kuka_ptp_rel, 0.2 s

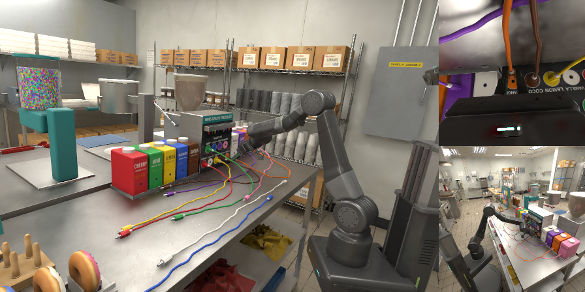R joints 46 37 75 23 27 -31, 519 -500 54, 60 -36 -71, 52 86 0, 16. Torso joints 340. Base. Camera 508 891 471, 7 -97 -25, -99 -9 7

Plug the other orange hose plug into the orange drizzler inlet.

PTP_REL {A1 -0.45, A2 1.17, A3 -2.48, A4 -1.85, A5 1.27, A6 2.17}
GRIP(0.3)
